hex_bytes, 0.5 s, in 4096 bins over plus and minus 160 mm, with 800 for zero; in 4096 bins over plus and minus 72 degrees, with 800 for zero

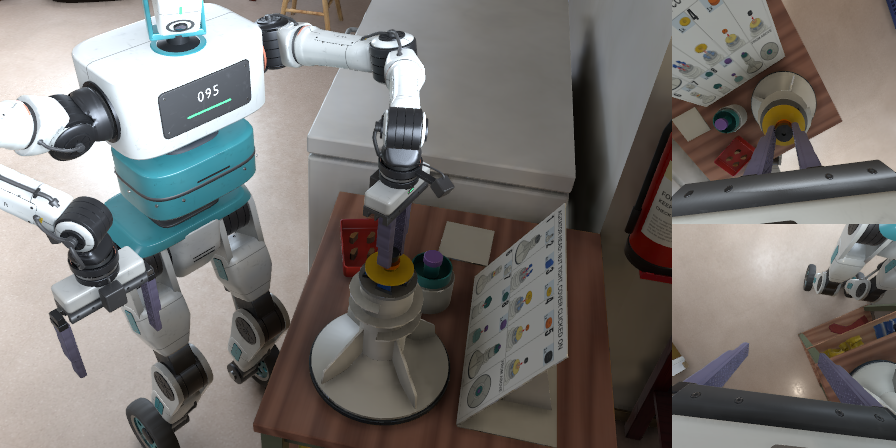R -333 902 729, 0 100 0, 72 0 70, 128. L 115 839 887, 0 100 0, -58 0 -81, 30. Base. Camera 1881, 1 66 75, 100 -2 0

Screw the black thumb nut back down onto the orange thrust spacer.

8008008008008008000007FF7FA8048007FAE93FFF800800800
